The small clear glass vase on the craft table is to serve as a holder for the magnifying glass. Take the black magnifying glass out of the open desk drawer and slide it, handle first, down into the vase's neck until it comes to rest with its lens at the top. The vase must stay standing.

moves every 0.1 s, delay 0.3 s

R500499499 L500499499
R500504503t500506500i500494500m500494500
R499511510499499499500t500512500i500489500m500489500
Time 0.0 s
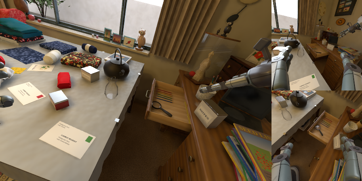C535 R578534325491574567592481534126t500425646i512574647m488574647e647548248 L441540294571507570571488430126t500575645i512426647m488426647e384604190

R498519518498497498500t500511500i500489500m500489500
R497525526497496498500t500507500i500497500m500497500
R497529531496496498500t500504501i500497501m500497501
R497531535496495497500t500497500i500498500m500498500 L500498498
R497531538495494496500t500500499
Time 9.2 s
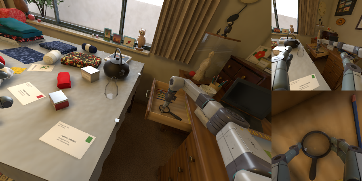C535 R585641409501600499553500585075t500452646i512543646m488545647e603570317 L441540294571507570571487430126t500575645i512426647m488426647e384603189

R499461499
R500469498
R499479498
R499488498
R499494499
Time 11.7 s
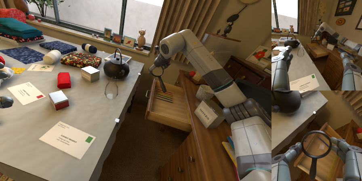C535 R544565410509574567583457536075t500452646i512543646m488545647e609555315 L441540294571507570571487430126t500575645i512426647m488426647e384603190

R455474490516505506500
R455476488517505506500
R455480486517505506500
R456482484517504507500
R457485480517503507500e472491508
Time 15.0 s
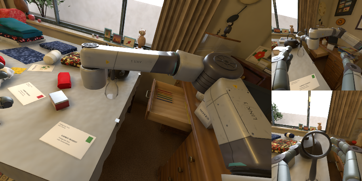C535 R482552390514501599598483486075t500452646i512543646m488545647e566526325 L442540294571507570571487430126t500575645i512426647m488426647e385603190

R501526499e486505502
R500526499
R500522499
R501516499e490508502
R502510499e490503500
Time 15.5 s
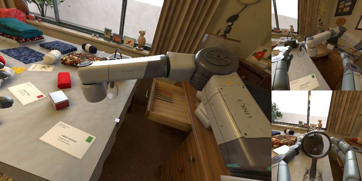C535 R482567390514501599598483486075t500452646i512543646m488545647e560524324 L442540294571507570571487430126t500575645i512426647m488426647e385603190

R501505499e493501500
hold
hold
hold
hold
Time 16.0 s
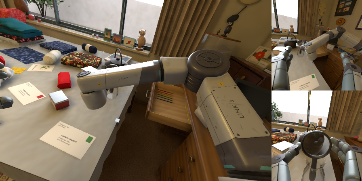C535 R482574390514501599598483486075t500452646i512543646m488545647e557526324 L442540294571507570571488430126t500575645i512426647m488426647e385603190

hold
hold
R502497499
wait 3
R501500500
R501502500
R501504499
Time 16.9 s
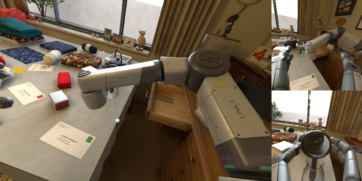C535 R483574390514501599598483486075t500452646i512543646m488545647e557526324 L442540294571507570571487430126t500575645i512426647m488426647e385603190

R501504499500500499500
R501504499
R501504499
R501498499
hold
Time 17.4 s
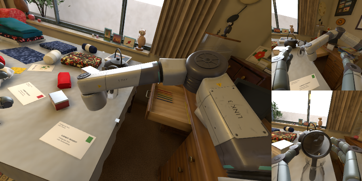C535 R483576391514501599597482486075t500452646i512543646m488545647e556527325 L442540294571507570571487430126t500575645i512426647m488426647e385603190

hold
hold
hold
hold
Rt500518498i500485499m500484499
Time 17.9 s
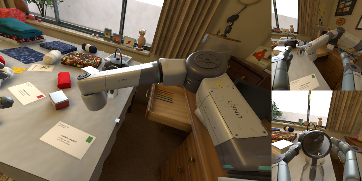C535 R483576391514501599597482486075t500452646i512543646m488545647e556527325 L441540294571507570571487430126t500575645i512426647m488426647e385603190

Rt500505500i500496500m500495500
Rt500499500i500501500m500501500
Rt500499500i500502500m500502500
Rt500499500i500502500m500502500
Rt500498500i500502500m500502500
Rt500494500i500508500m500506500
Rt500492500i500512500m500510500
Rt500494500i500509500m500508500
hold
Rm500501500
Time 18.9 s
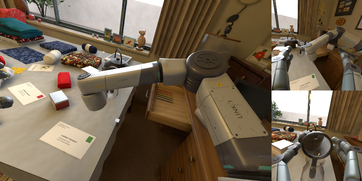C535 R483576391514501599597482486087t500446645i512550647m488551647e556527325 L441540294571507570571487430126t500575645i512426647m488426647e385603190

hold
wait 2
R500498498t500497500i500503500m500503500
R499498491t500494500i500507500m500506500
R499498483i500506500
R498496474e488489495
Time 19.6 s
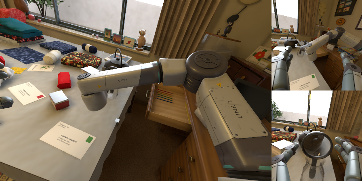C535 R483576391514501599597482486098t500442645i512557646m488557647e556527325 L441540294571507570571487430126t500575645i512426647m488426647e385603190

R497494467e484486492
R495488461e482480489
R496486461e483479488
R497484469e487484490
R498484478e492485491
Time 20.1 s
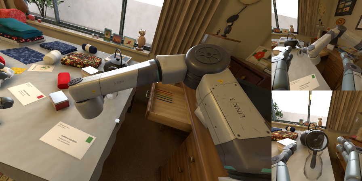C535 R481575378514501599598482487110t500436645i512563647m488563647e553523323 L441540294571507570571488430126t500575645i512426647m488426647e385604190

R500492488
hold
hold
hold
hold
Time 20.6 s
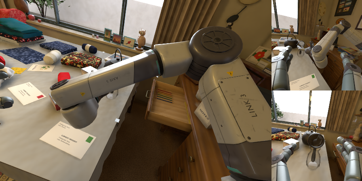C535 R479569366514501599598482487110t500436645i512563647m488563647e548513318 L441540294571507570571487430126t500575645i512426647m488426647e385604190

hold
hold
hold
hold
hold
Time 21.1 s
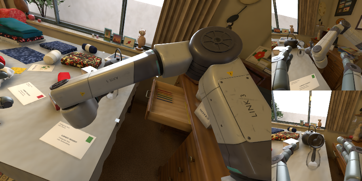C535 R479569366514501599597482486110t500436645i512563647m488563647e548513317 L441540294571507570571487430126t500575645i512426647m488426647e385604190

hold
hold
hold
hold
hold
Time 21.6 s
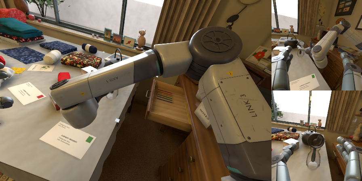C535 R479569366514501599597482486110t500436645i512563647m488563647e548513317 L441540294571507570571487430126t500575645i512426647m488426647e385603190

done
